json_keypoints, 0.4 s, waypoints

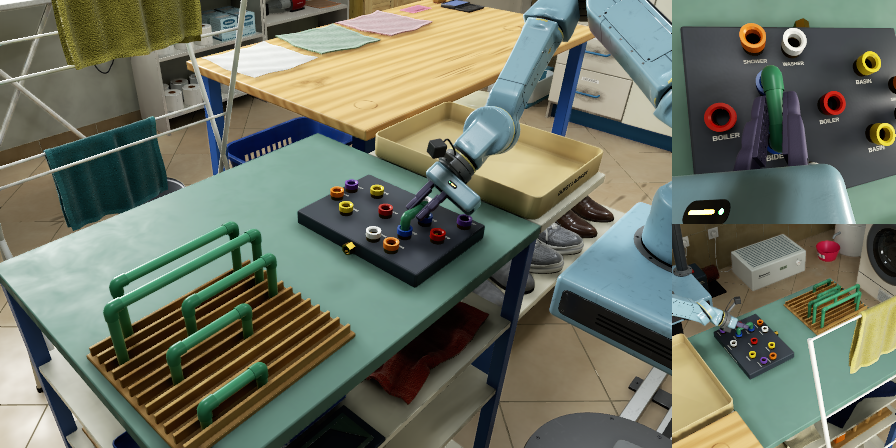R 449 225 74, 23 78 -59, 93 0 37, 13. Camera -71 953 612, 59 -60 -54, -71 -70 0
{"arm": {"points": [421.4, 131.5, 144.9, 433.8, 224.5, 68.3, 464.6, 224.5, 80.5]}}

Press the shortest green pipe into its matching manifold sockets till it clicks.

{"arm": {"points": [423.1, 130.7, 147.3, 428.3, 223.8, 68.2, 471.6, 223.8, 84.7]}}
